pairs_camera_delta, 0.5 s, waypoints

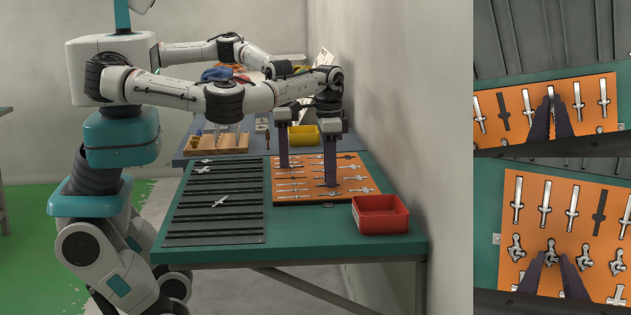R 237 57 1515, 6 96 26, 4 -26 96, 32. L 134 16 1691, 6 96 26, 3 -26 96, 8. Base. Camera 1291, -6 -96 -26

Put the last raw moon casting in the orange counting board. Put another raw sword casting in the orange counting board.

R: position x=+0 y=+1 z=+0 rotation rx=+0.0 ry=+0.1 rz=+0.0 grip=+13 | L: position x=+0 y=+1 z=+1 rotation rx=-0.4 ry=+0.0 rz=+0.0 grip=+17 | base forward=+0 left=+0 turn_left=+0.0
